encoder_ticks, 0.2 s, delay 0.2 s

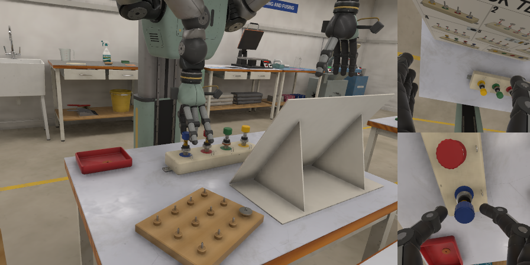R joints 122 35 -146 132 -47 -3 -171, 385 -223 108, 0 0 -100, 96 -28 1, 44, tips 0 -32 145, 23 104 128, 0 30 147, -23 104 128. L joints 124 8 -126 73 -70 40 -119, 621 96 312, 0 0 -100, 0 -100 0, 126, tips 0 76 145, 23 -74 147, 0 -74 147, -23 -74 147. Torso joints 787. Base. Camera 982 -713 357, -71 63 -30, 65 76 7
3434,2450,383,3549,1517,2016,101,44,0,-32,145,23,104,128,0,30,147,-23,104,128,3453,2142,609,2882,1246,2506,696,126,0,76,145,23,-74,147,0,-74,147,-23,-74,147,787,0,0,2048

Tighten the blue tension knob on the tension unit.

3433,2450,383,3548,1520,2018,98,43,0,-31,145,23,104,129,0,30,147,-23,104,129,3452,2143,610,2883,1248,2504,697,126,0,76,145,23,-74,147,0,-74,147,-23,-74,147,788,0,0,2048
